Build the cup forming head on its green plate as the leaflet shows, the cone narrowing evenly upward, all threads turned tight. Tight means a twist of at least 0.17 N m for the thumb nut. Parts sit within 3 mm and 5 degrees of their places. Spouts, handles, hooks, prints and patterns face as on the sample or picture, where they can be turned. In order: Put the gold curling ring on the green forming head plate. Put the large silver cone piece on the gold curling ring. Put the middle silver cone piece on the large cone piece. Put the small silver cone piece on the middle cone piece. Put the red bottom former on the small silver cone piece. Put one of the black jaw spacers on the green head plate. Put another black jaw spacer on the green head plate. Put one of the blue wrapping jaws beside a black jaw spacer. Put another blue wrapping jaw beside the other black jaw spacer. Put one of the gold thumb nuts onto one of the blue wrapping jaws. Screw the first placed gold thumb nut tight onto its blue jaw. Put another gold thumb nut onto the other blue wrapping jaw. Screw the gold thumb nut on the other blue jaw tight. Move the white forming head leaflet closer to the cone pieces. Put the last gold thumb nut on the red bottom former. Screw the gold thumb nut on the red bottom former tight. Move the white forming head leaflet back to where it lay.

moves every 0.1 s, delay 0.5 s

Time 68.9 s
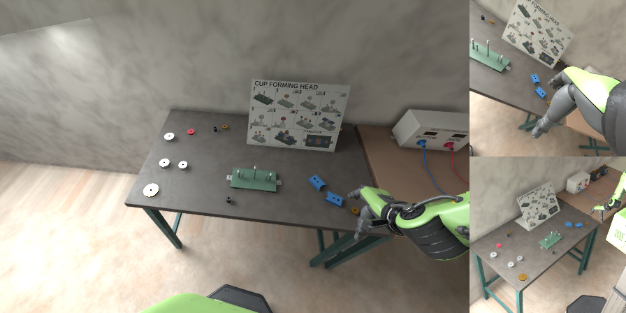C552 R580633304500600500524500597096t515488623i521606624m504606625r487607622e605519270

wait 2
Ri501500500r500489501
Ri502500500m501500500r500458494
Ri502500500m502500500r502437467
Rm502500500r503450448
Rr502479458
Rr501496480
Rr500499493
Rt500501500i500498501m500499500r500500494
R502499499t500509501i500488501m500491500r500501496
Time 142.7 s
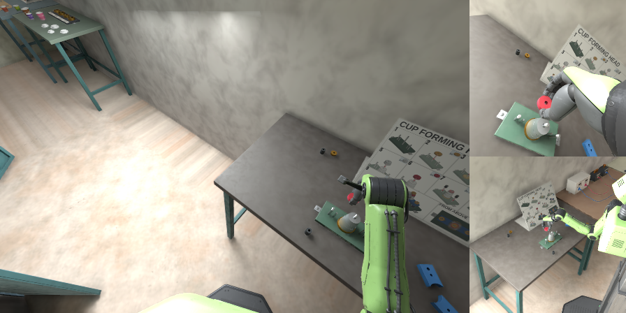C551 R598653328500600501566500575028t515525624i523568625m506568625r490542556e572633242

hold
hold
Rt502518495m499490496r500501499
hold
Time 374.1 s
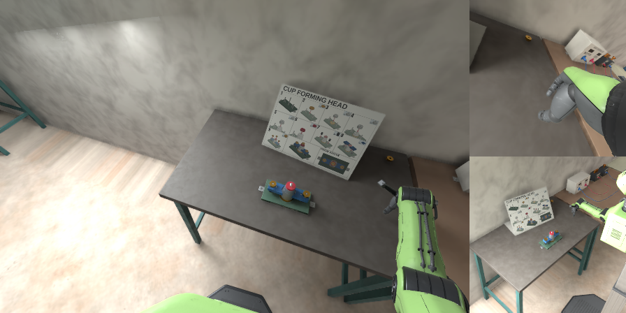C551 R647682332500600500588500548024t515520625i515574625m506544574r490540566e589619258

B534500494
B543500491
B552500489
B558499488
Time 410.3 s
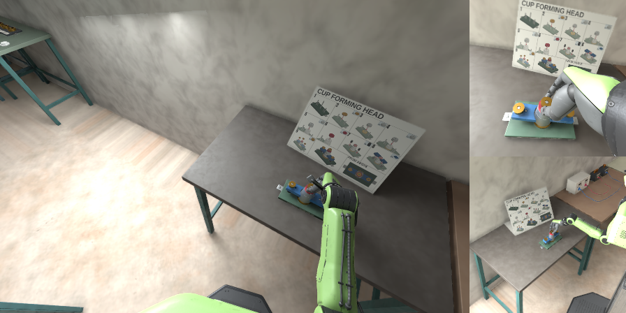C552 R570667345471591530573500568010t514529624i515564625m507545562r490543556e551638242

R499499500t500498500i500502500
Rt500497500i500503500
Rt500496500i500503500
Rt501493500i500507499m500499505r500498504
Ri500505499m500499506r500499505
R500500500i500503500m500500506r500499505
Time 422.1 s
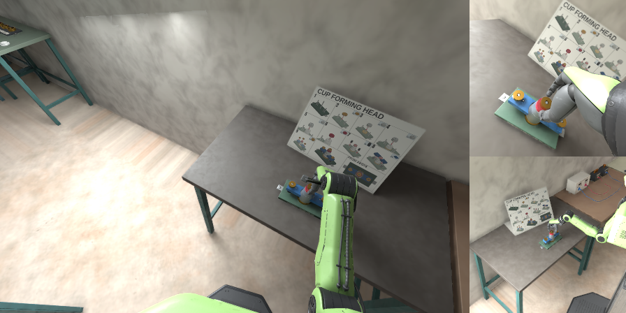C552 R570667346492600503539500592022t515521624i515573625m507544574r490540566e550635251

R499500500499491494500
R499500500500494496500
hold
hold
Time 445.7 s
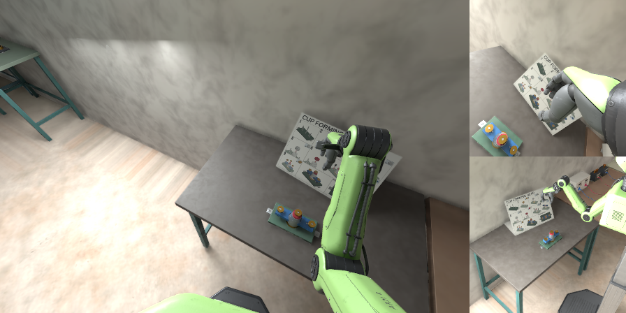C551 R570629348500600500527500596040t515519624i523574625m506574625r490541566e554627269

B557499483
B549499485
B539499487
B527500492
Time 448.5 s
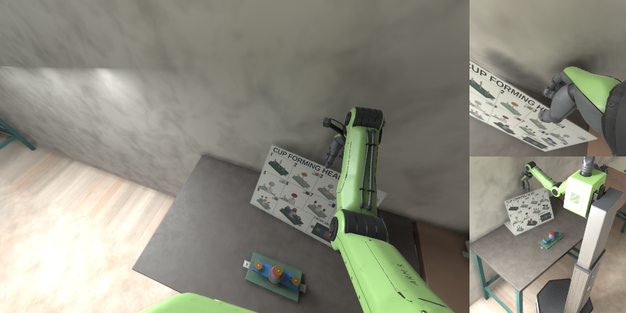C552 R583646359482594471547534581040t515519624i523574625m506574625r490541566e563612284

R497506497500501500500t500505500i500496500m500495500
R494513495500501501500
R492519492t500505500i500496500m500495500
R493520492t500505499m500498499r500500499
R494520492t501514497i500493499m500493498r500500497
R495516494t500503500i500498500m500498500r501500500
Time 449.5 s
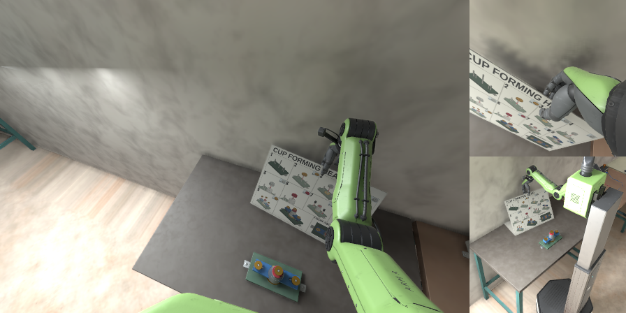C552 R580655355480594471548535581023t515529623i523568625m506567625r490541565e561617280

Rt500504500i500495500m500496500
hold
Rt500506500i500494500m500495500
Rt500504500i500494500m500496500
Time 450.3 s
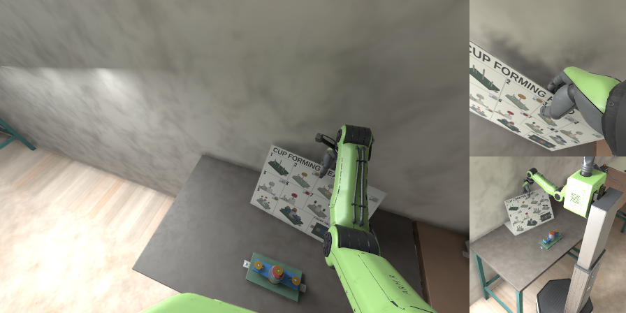C552 R579657354480594471547535581017t515531624i523563626m506563625r490541566e561619278

Rt500504500
Rt500504500
Rt500504500
Rt500504499i500496499m500497499r500500499
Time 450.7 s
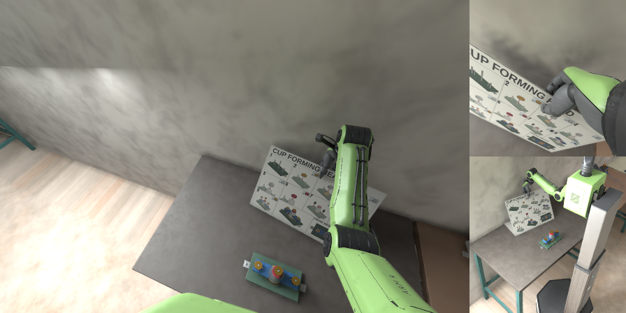C552 R579657354480594471547535581009t515536624i523562626m506558626r490541566e561619278

Rt502517493i499489497m500490496r500500498
Rt500501500i500494500m500495500r500499500
Rt500502500i500499500m500499500
Rt502519492i498492497m499492496r500500499
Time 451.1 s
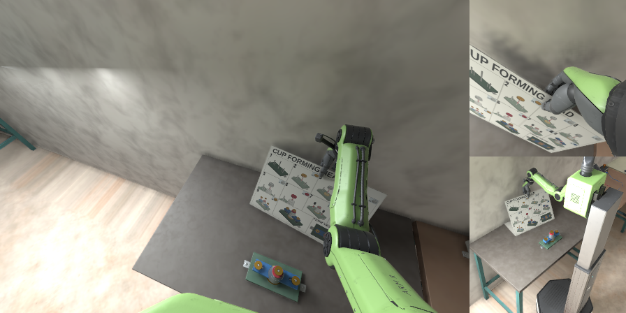C552 R579657354480594471547535581005t515541625i524562626m506560626r490541566e561619278

Rt505535480i497485493m499485491r500500497
Rt506539474i497481491m499481489
Rt506537476r500500497
R498499498t505538476i494480490m499480488r500500497
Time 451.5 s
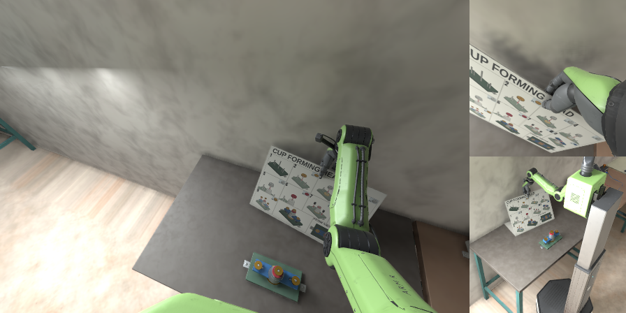C552 R579657354480594471547535581000t515542624i524557626m506557626r490540566e561619278

R496496494i490482491m499481489
R493493489501500500500t503539475i490482491r500501497
R491490487
R489490485
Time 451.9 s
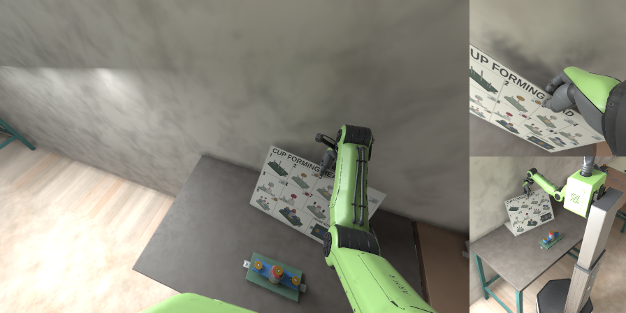C552 R579657354480594471547535581000t518545623i529556625m506556625r490540563e561619278

R490490485500501501500t505537476i503479490r500501498
R492487486
R495480490
R497475495500500500500i498480490r500501498
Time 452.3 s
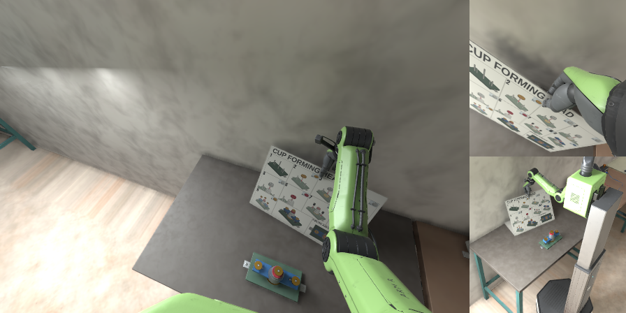C552 R577655350480594472547534581000t515546623i517557625m505557625r490541559e559622275

R498473499
R497477501500497500500
R494484502499492499500
R492492502499488499500t502537476i501478490
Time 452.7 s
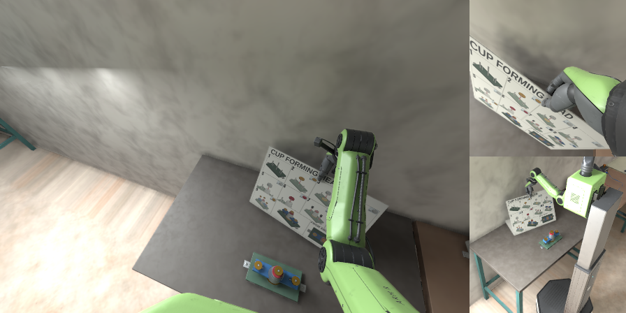C552 R573650345479594472548534581000t518545623i523557625m506556625r490542557e558624272

R492496502499486498500
R493498502499488498500
R494498502499491499500t499538476i496480491m499484491
R496498501500494500500
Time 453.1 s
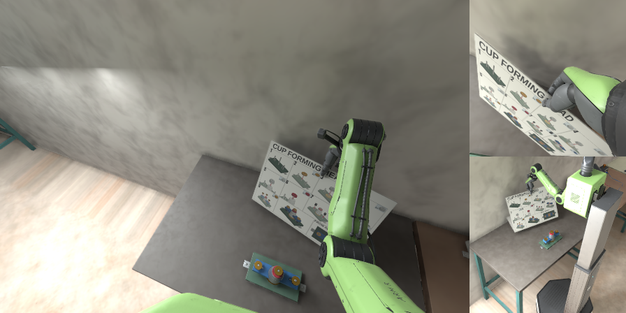C552 R572641345481594471544534583000t517546623i518558625m505555624r490543555e558622275

hold
R499499499500500500500
R500499499
Rt499538475i499479490m498483489
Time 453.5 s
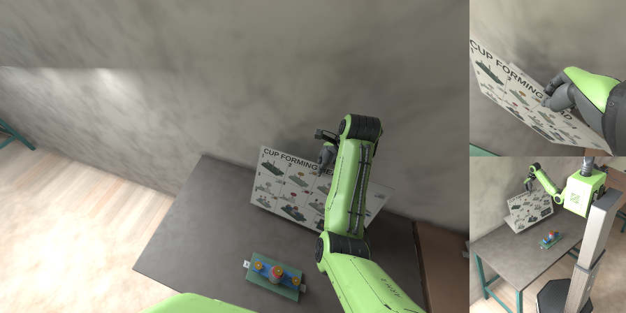C552 R570640345488594468530534589000t518545624i524556625m506556625r490543555e556621276

hold
B500500499
B500500490
Rt499537476m500484491 B500500473
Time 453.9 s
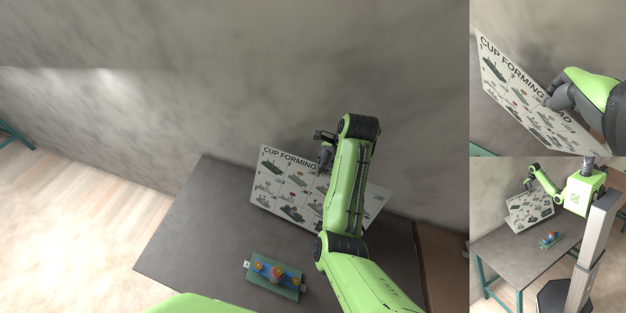C552 R569640345489594468528534590000t518545623i521558625m507555624r490543555e556621277

B500500453
R502499498 B500500440
B500500435
Rt497537476m498483490 B500500437
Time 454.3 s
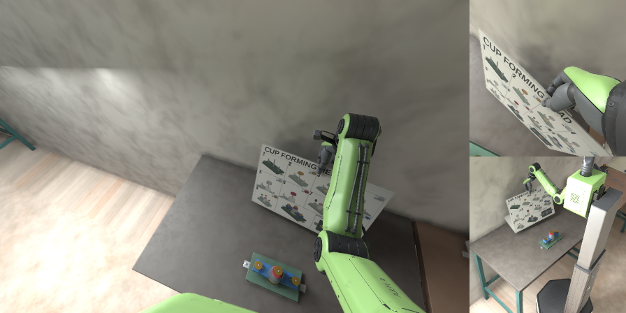C552 R569640345489594468528534590000t517546623i520558625m505554624r490543555e556621276

R500498500 B500500446
R499498500 B500500462
B500500482
R499499501
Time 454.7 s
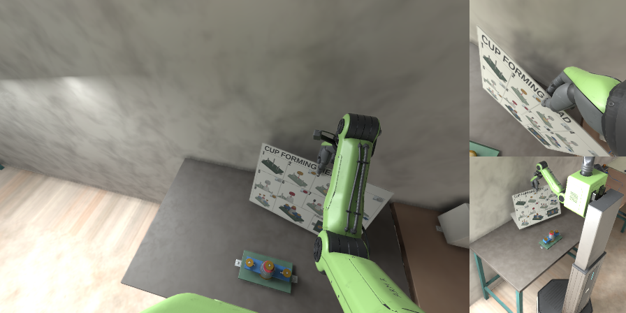C552 R569640345489594468528534590000t518545623i521558625m507555625r490543555e555621276

R498499501
hold
Rt497537476m501484490
hold
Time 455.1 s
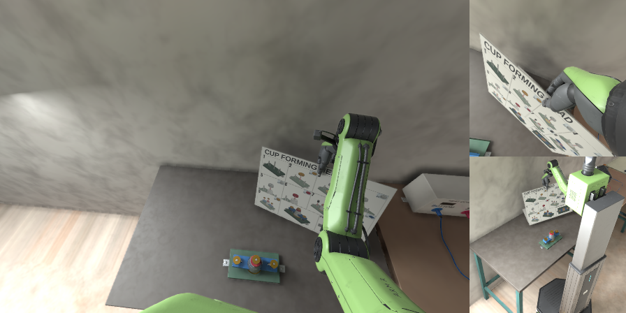C551 R569640345489594468528534590000t517546623i520558625m504554624r490543555e555621277

hold
R498499505500498500500
R496499511500496500500t496537476
R493499518500492500500
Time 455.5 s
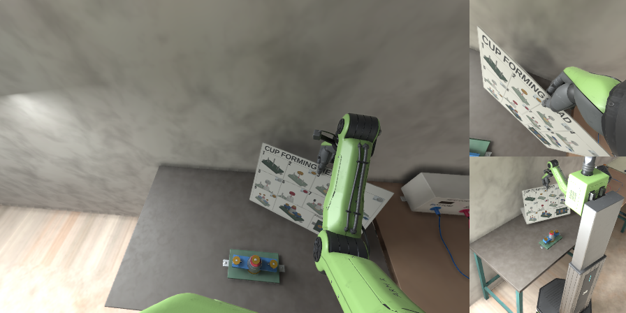C552 R569640345489594468528534590000t516546623i520558625m504555624r490543555e556621276

R492499523500490500500
R490499524500489500500
R491499522500489499500
R492499517500491499500
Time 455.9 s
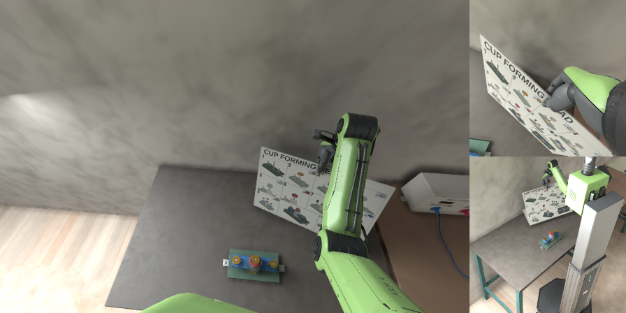C552 R569640347490594467526534590000t516546623i520558625m503554624r490543555e555620278

R494498512500494500500
R497498506500497500500
hold
hold
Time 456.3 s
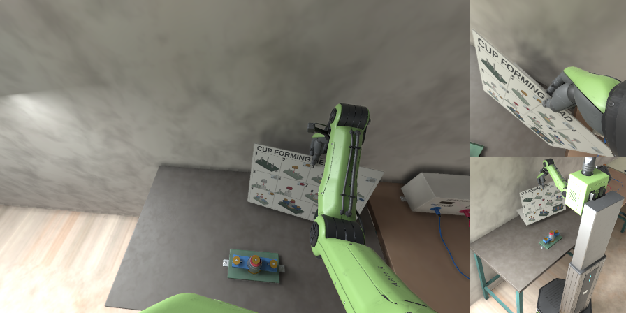C552 R565641356495594466512535593000t515545623i520558625m503555624r490543555e553615284

hold
hold
R500505500
R500512500
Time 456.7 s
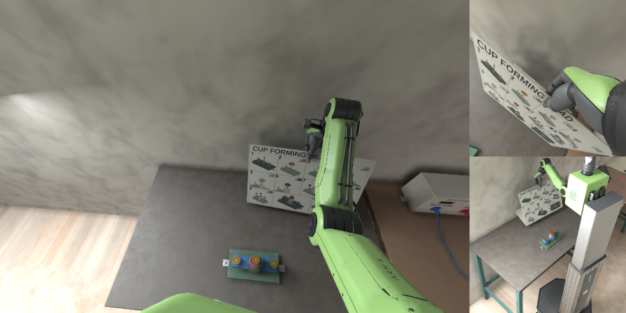C552 R564641360497594465507535594000t515545623i520558625m503555624r490543555e552612287

R500518499500500500500
R500519499
R500516499
R500512501
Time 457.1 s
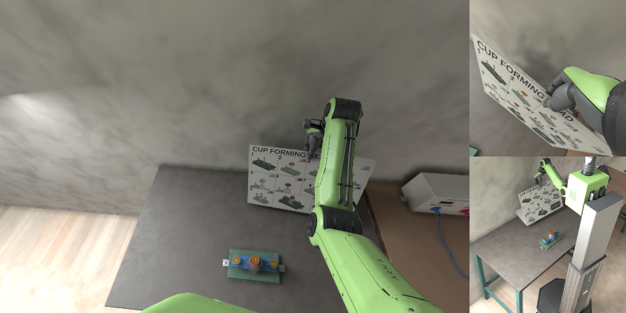C552 R564641360497594466507534594000t515545623i520558625m503555624r490543555e552612287

R500509504
R501508508
R502506511
R502505513
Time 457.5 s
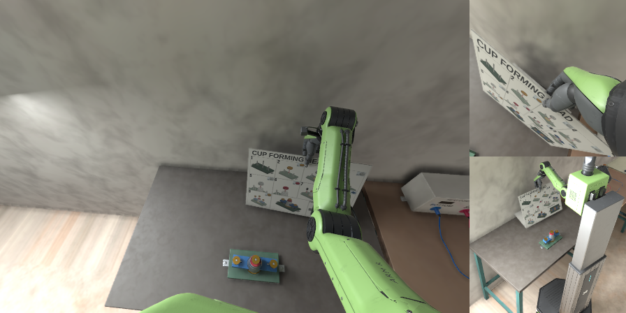C552 R564649360497594466507534594000t515545623i520558625m503555624r490543555e552615285

R502504513
R502504513t496536477
R502505512
R501505511
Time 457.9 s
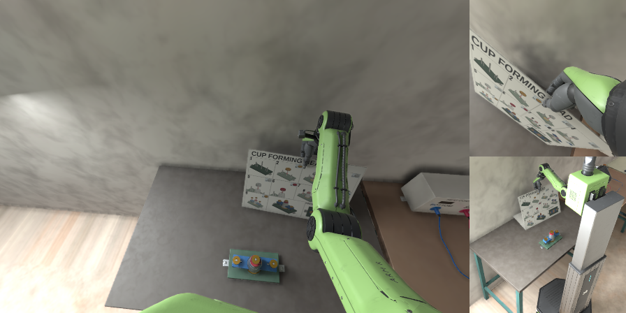C552 R564653363497594466507535594000t515546623i520558625m503556625r490543555e552613287

R501504509
R501503507
hold
R501500501
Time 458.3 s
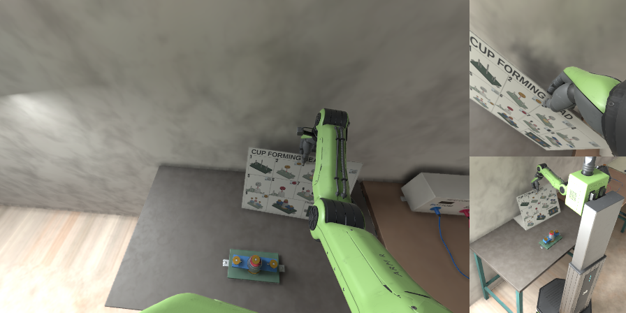C552 R564655368497594466507535594000t514546623i520558625m503556625r490543555e553608291

Rm502481489
hold
hold
hold
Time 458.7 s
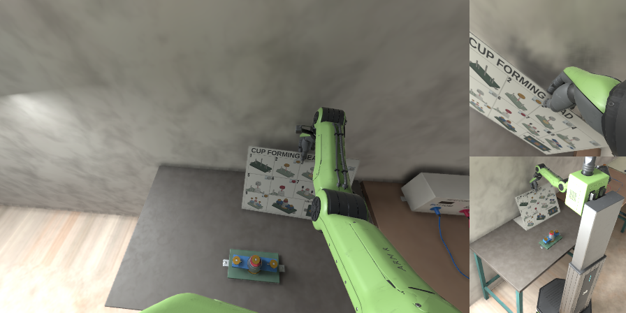C552 R564657371497594466507535594000t514546623i520558625m503557625r490543555e553605293

Rt497519490i501488495m501490495
Rt500499500i500499500m500499500
Rt500499500i499502500m500501500
Rt499498500i499503500m499503500
Rt499498500i499504500m499504500
Rt500488500i500508500m500508500r500499503
Rt500482500i501512500m502511500r500499505
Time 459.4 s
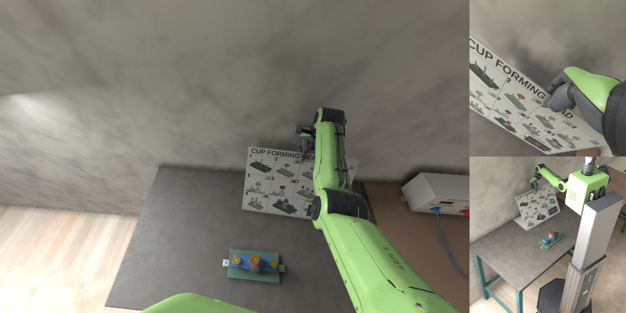C552 R564657371497594466507534594000t515545623i522558625m504557625r490543555e553605293

Ri503507500m503507500r500499506
Rt500491500i503501500r500499506
Ri502498500r500499505
Rt501499501i501499500r500499504
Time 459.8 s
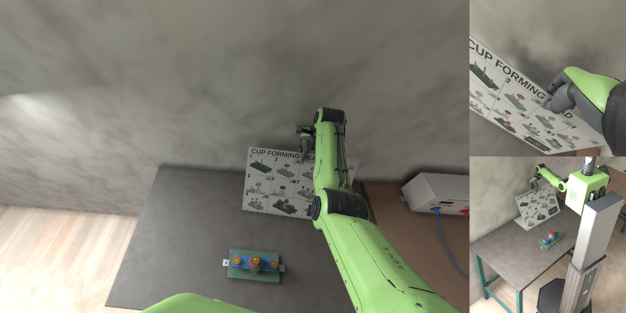C552 R565657371497594466507534594005t514542624i520562625m503561625r490543555e554605293

hold
hold
R500495502
R500488505
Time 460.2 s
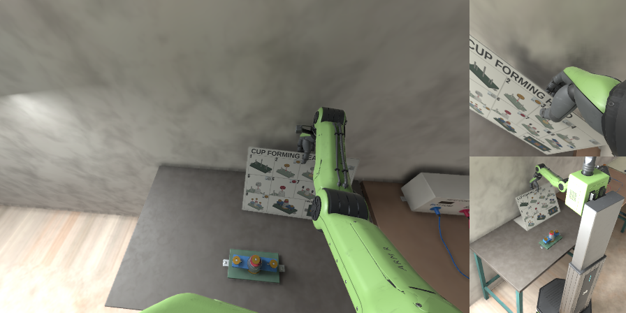C552 R565657371497594466507534594029t514525624i523569625m506569625r490541564e554605293

R500480509
R501476511
R501478510
R500484507
R500492503
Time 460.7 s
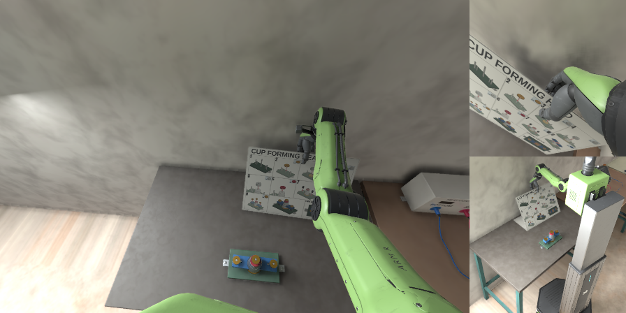C552 R565655372497594466507534594030t515524625i524569625m506569625r490540566e554603294

hold
hold
hold
R500499500502500500500t500492500i500508500m500508500
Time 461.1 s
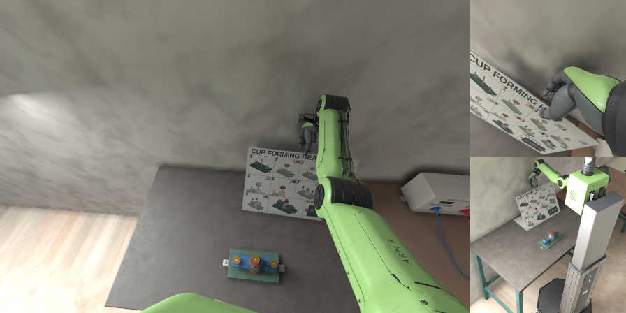C552 R565647376497594466507534594030t515525625i524569625m506569625r490540566e554597298

R500498500504500499500t500483500i500517500m500517500
R499497499507501499500t500484500
R499495498509502499500
R499493499512502499500i500503500m500506500
R499492498515502498500
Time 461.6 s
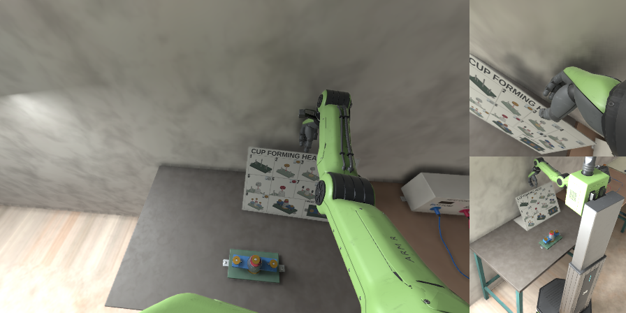C552 R565645376497594466507534594030t515524625i524570625m506570625r490540566e554598298

R498492492515502498500m501503499
R496492484511502499500
R492495470501499500500m500499500
R489499459491497501500
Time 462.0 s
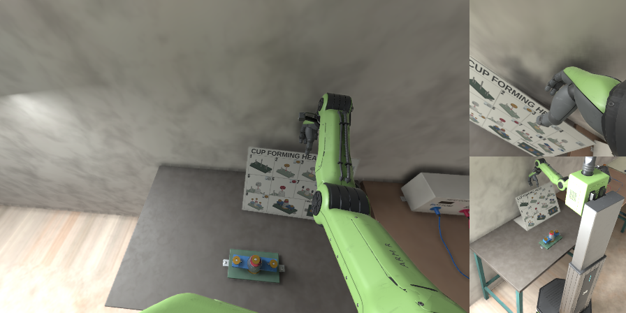C551 R565644376498597476509524597062t515508625i524586625m506585626r490540566e553606293

R487500454486495502500
R487499454485495502500
R489498459487495502500
R491498464488496502500
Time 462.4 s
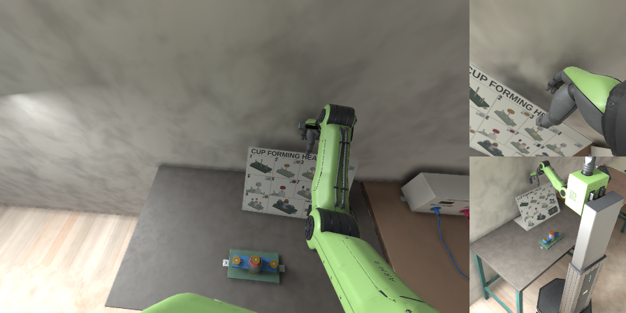C552 R564641372500600494511506599065t515507625i524586625m507588625r490540566e550617283

R493498473491497502500
R496498482494498501500
R498499491496499501500
hold
